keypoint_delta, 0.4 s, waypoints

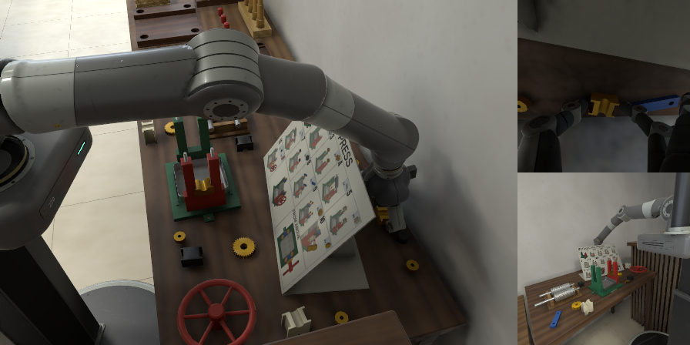R 309 817 636, 19 98 9, -22 -5 97, 54, tips 0 -40 176, 30 125 157, 0 38 178, -30 124 157. Base. Camera 845, 0 73 69, 100 0 0

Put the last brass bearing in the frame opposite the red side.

R500503500499500505501501496t500503500i500499500m500498500r500500500 B500500500
